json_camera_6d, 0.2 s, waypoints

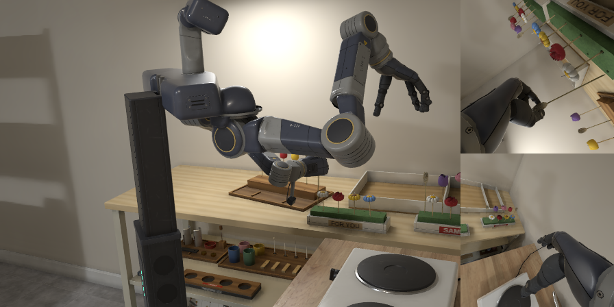R 425 -112 1293, 8 96 26, 97 -13 19, 96, tips 15 -12 123, 21 106 124, 4 106 125, -13 107 122, -28 104 102. L 315 42 1844, 20 -17 97, -98 4 21, 3, tips 15 -35 124, 15 -62 125, 7 -45 63, -10 -42 56, -22 -41 51. Base. Camera 743, -7 -96 -25
{"right": {"position": [0.425, -0.112, 1.293], "rotation": [-0.218, -0.242, 0.945, 0.973, -0.130, 0.191], "gripper": 0.096, "thumb": [0.015, -0.012, 0.123], "index": [0.021, 0.106, 0.124], "middle": [0.004, 0.106, 0.125], "ring": [-0.013, 0.107, 0.122], "little": [-0.028, 0.104, 0.102]}, "left": {"position": [0.315, 0.042, 1.844], "rotation": [0.075, 0.985, 0.158, -0.977, 0.041, 0.209], "gripper": 0.003, "thumb": [0.015, -0.035, 0.124], "index": [0.015, -0.062, 0.125], "middle": [0.007, -0.045, 0.063], "ring": [-0.010, -0.042, 0.056], "little": [-0.022, -0.041, 0.051]}, "base": [0.000, 0.000, 0.000]}

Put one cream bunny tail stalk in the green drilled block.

{"right": {"position": [0.425, -0.113, 1.293], "rotation": [-0.218, -0.242, 0.945, 0.973, -0.131, 0.191], "gripper": 0.096, "thumb": [0.015, -0.012, 0.123], "index": [0.021, 0.106, 0.124], "middle": [0.004, 0.106, 0.125], "ring": [-0.013, 0.107, 0.122], "little": [-0.028, 0.104, 0.102]}, "left": {"position": [0.316, 0.049, 1.846], "rotation": [0.088, 0.984, 0.153, -0.976, 0.054, 0.213], "gripper": 0.000, "thumb": [0.016, -0.046, 0.120], "index": [0.017, -0.052, 0.122], "middle": [0.007, -0.044, 0.064], "ring": [-0.010, -0.041, 0.057], "little": [-0.021, -0.040, 0.052]}, "base": [0.000, 0.000, 0.000]}
